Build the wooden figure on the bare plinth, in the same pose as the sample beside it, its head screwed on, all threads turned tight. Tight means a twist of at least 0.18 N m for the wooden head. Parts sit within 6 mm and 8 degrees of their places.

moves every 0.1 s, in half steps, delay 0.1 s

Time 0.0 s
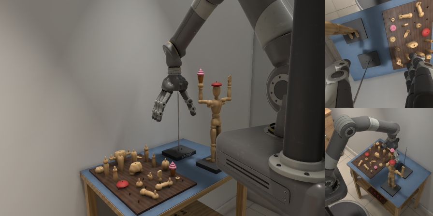C511 R514551491500600500407500463152t500408676i530590678m500590678r470590678e558430419

hold
Ri500503499r500503499
Ri500513494r500513494
Ri500520490r500520490
Ri500528482r500528482
Ri500522485r500522485
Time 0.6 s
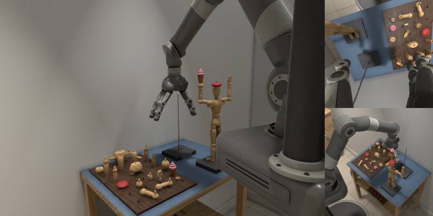C511 R514551491500600500407500463152t500408676i530605672m500590678r470605672e558430419

Ri500515489r500515489
Ri500508494r500508494
hold
Rt500501500m500499500
R492500493500496500500t500509500m500491500
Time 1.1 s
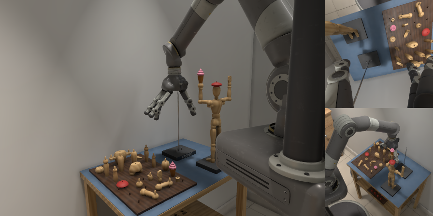C511 R514551491500600500407500463152t500407676i530624657m500590678r470624657e558430419

R482500480502492501500t500512500m500488500
R470504466503484503500t500511500m500489500
R461512456503476503500t500509499m500490499
R458518453503470503500t500508499m500489499
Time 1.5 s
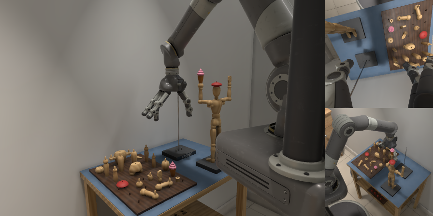C511 R510551487499600501410499457137t500418676i530624658m500579679r470624658e557429417

R458522452502466505500t500507500m500489500
R464524453504464508500t500507500m500488500
R467524456504464508500t500507500m500488500
R468522459502464507500t500507500m500488500
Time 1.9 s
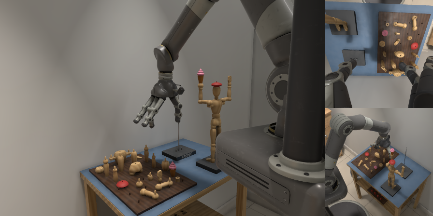C511 R501556477495600503424498435116t500426676i530624658m500566678r470624658e557428415

R468520459502464507500t500508500m500488500
R471518457502464507500t500508500m500488500
R474514454500464506500t500509500m500488500
R477516453500464506500t500510500m500488500
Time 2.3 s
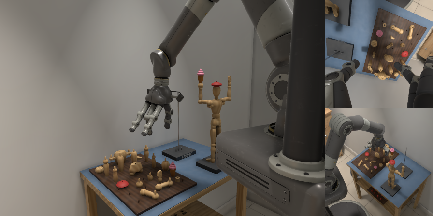C511 R494560467489599502445496417094t500434676i530624658m500551678r470624658e557428415

R481520453499464508500t500510500m500488500
R488528457499464508500t500510500m500488500
R495540466499466508500t500509500m500488500
R499552474500466506500t500511500m500488500
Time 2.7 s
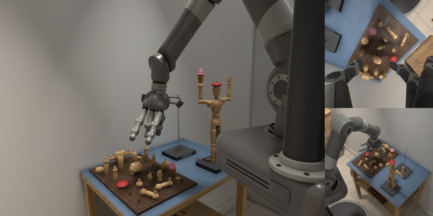C511 R489565457484599499470494405070t500444676i530624658m500538678r470624658e558428416

R501556481498468506500t500511500m500488500
R498554482498474506500t500512500m500495500
R496550488498478506500t500512500m500495500
R491542490499482504500t500513500m500496500
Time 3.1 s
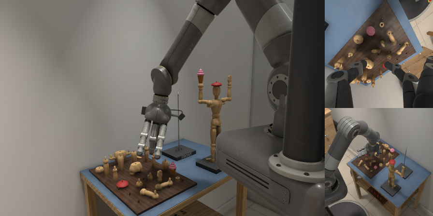C511 R489577452481598494493492401045t500456676i530624658m500525678r470624658e558434425

R489532496499488502500t500513499
R489520496499492502500t500513499
R495510496t500504499m500495499
R498502499t500508497i500498502m500485494r500498502
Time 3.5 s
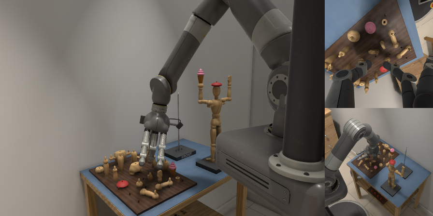C511 R487584451480597490504491400028t500470676i530624658m500521678r470624658e556439431

Rt500502500i500501499m500499500r500501499
Rt500506499i500499501m500494498r500499501
Rt500501501i500502498m500509503r500502498
hold
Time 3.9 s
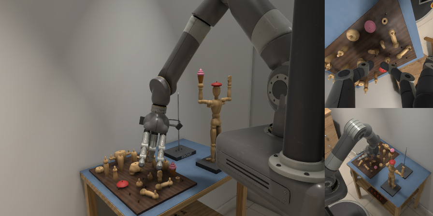C511 R486584451480597490505491401016t500475675i530623659m500515676r470623659e556439432

R500506500t500501501
R500514500i500503497r500503497
R500522500
R500530500
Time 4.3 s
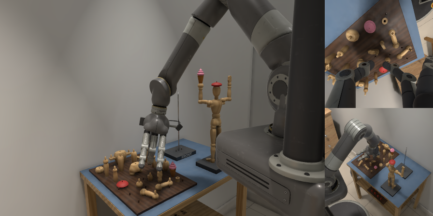C511 R486586451479597490505491401021t500476676i530622659m500521678r470622659e556440432

R500536500
R498538499
R500534500
R500530500
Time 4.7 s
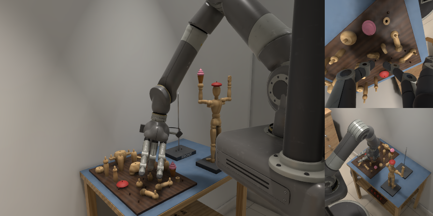C511 R486593451480597490505491401020t500477676i530623659m500521678r470623659e552445436

R500522500
R500516500
R500510500
hold
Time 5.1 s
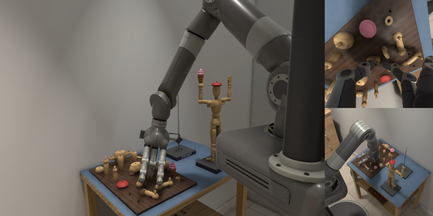C511 R486599451480597490505491401020t500477676i530623659m500521678r470623659e550448439

hold
Ri500502498m500499500r500502498
Rt500505500m500495500
hold
Rm500495500
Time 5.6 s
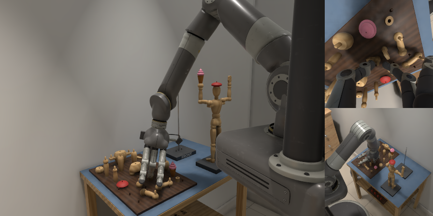C511 R486599451479597490505491401017t500479676i530622660m500519678r470622660e550448439

Rt500505500m500495500
Rt500505500m500495500
Rm500495500
Rt500505500m500495500
